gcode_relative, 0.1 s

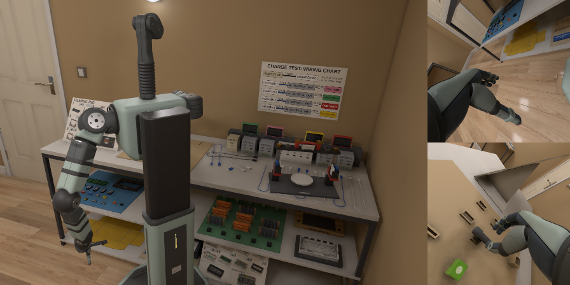R 652 -279 856, 0 1 -100, 80 61 0, 27, tips 13 19 104, 20 59 105, 5 59 106, -8 34 56. L 167 303 528, 1 -2 -100, -100 0 -1, 81, tips 13 10 103, 18 -89 104, 3 -90 105, -11 -90 102. Base. Camera -1063 457 1620, 75 -53 -40, -56 -82 3

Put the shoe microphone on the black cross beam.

T1 G91 G1 X0.0 Y0.0 Z0.0 A0.0 B0.0 C0.0 S27.4
